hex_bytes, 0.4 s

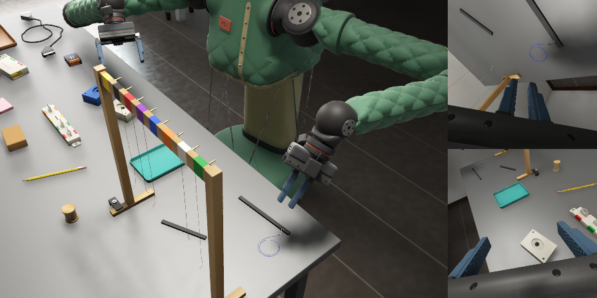R -325 702 1212, 23 58 -79, -95 -4 -30, 110. L 139 746 664, -50 75 -44, 87 42 -27, 18. Camera 1658, 0 66 75, 100 1 0

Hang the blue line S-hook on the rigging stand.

8008008008008008000009448BE92A7658D0B51D62
